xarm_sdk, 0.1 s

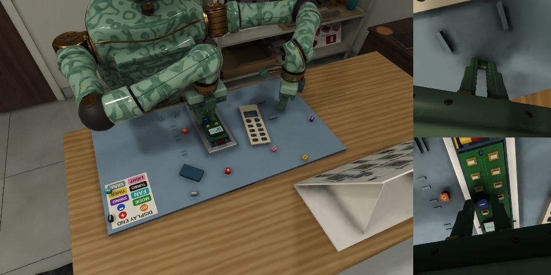R 475 58 862, 0 0 -100, 6 100 0, 27. L 501 333 829, 0 0 -100, -77 64 0, 15. Base. Camera 989 -180 1468, -57 27 -78, 42 91 0
right.set_servo_cartesian([474.9, 58.0, 862.4, 180.0, 0.3, 176.5])
right.set_gripper_position(205)
left.set_servo_cartesian([500.5, 333.2, 829.2, -179.8, -0.1, -129.8])
left.set_gripper_position(117)
base.move(0.0, 0.0, 0.0)

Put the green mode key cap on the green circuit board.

right.set_servo_cartesian([474.6, 57.3, 862.0, 179.8, 0.1, 176.5])
right.set_gripper_position(230)
left.set_servo_cartesian([500.7, 333.2, 829.1, -179.7, -0.1, -129.8])
left.set_gripper_position(75)
base.move(0.0, 0.2, 0.0)
